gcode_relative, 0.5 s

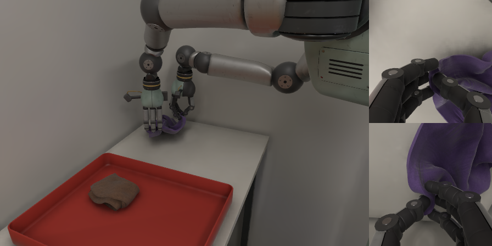R 670 -29 884, 10 2 -99, 79 61 9, 3, tips 0 -9 145, 23 2 146, 0 12 148, -23 1 146. L 649 125 884, -2 2 -100, 79 -61 -3, 2, tips 0 12 144, 23 1 144, 0 -7 148, -23 0 145. Base. Camera -138 696 1357, 66 -61 -43, -68 -74 0

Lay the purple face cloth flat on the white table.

T1 G91 G1 X-1.6 Y20.0 Z57.6 A0.2 B-9.4 C-2.2 S0.0
T2 G91 G1 X-19.7 Y22.4 Z58.4 A0.0 B-0.8 C18.3 S0.0
